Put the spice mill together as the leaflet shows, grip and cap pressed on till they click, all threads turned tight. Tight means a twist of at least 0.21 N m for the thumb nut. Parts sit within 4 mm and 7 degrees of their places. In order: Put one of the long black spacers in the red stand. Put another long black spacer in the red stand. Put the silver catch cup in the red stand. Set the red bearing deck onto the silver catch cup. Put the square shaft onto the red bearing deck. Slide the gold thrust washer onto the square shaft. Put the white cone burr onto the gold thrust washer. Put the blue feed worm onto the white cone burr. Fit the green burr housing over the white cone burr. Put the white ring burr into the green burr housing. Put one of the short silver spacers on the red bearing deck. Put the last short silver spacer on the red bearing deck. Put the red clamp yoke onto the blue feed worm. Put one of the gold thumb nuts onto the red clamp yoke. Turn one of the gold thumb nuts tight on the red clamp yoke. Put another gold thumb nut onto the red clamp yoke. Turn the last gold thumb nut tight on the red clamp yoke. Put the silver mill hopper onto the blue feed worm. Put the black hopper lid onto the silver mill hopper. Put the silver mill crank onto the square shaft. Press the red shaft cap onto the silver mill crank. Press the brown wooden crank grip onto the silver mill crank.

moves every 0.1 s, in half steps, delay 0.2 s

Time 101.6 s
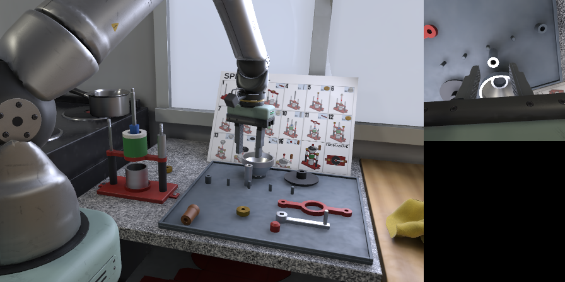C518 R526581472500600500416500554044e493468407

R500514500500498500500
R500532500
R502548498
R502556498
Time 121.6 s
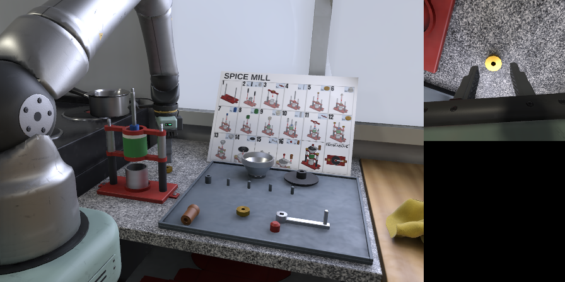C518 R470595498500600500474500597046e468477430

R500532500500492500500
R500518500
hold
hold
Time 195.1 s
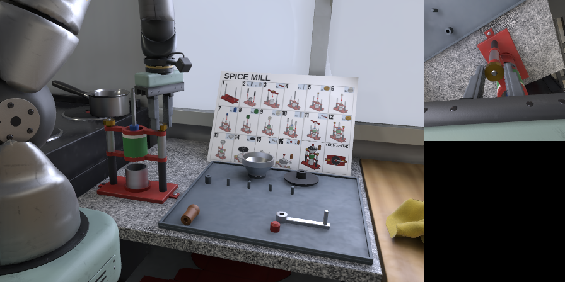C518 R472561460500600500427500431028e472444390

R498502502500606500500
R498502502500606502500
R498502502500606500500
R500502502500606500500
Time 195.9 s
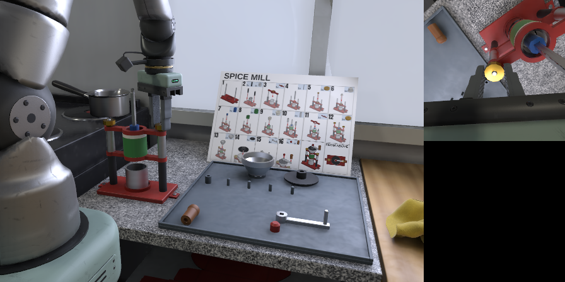C518 R472561460500600500437500578028e460442394

R500502502500608500500
R500502502500606500500
R500504500500606500500e485500506
R500504500500606500500
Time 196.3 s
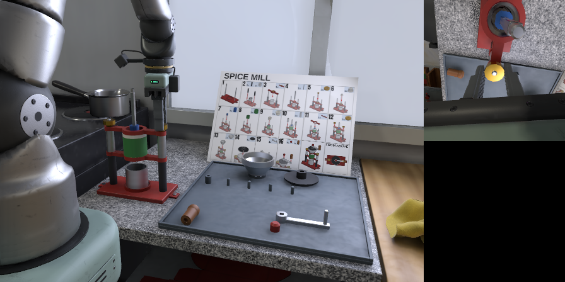C518 R472561460500600500515500599028e454442395

R500504500500606500500
R500504500500608500500
R500504500500606500500
R500504500500590500500
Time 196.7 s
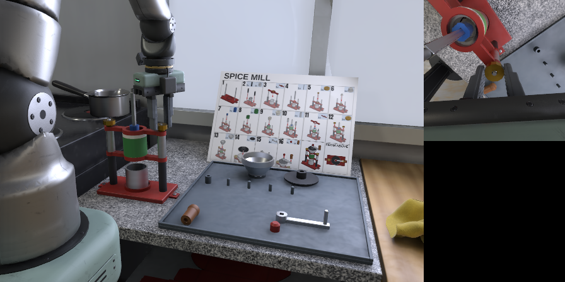C518 R472561460500600500588500548028e449442397

R500502500500548500500
hold
hold
R500502500500500500510
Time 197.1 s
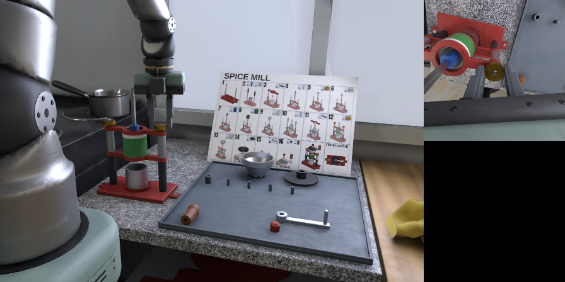C518 R472561460500600500600500498028e446442398

hold
hold
hold
R500500498500496500500
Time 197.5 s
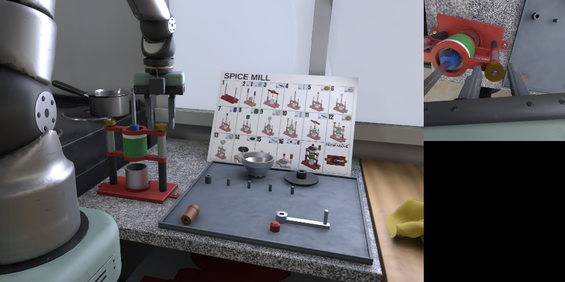C518 R472561460500600500600500498038e446442398

R500500500500462500500
R500500500500420500500
R500500500500400500500
R500500500500394500500
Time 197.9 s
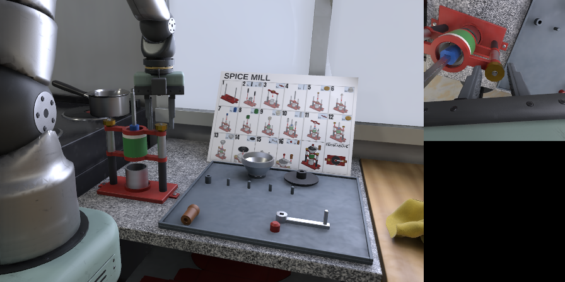C518 R472561460500600500598500519038e446442398

R500500500500392500500
R500500500500394500500
R500500500500394500500e529502491
R500500500500394500500
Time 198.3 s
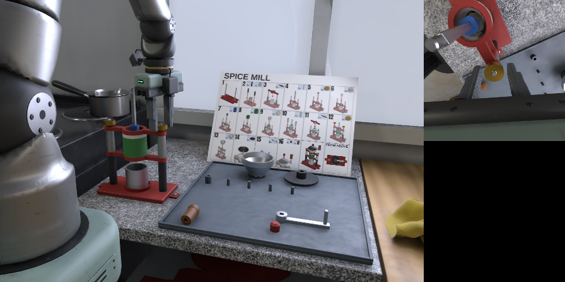C518 R472561460500600500545500589038e452442396

R500500500500394500500
R500500500500394500500
R500502500500394500500
R500500500500394500500
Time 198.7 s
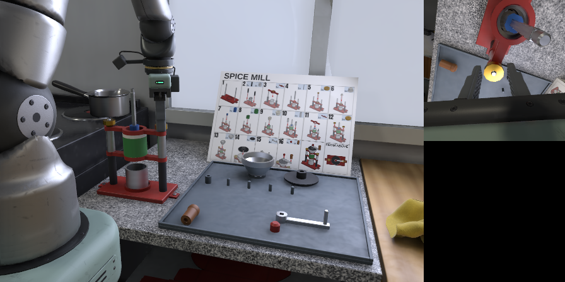C518 R472561460500600500475500597038e457442394

R500500500500394500500
R500500500500394500500
R500500500500392500500
R500500500500394500500e533506493
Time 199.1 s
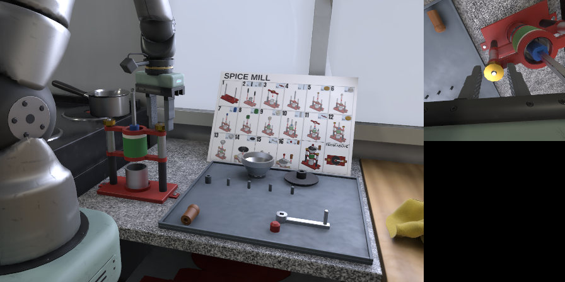C518 R472561460500600500412500548038e462442393

R500500500500394500500
R500500500500394500500
R500500500500394500500
R500500500500394500500
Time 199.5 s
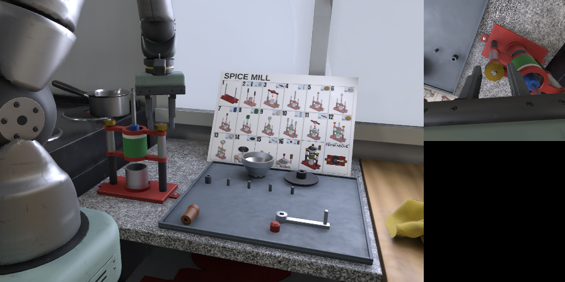C518 R472561460500600500405500468038e468444392

R500500500500394500500
R500500500502394500500
R500500500502394500500e539514490
R500500500500394500500
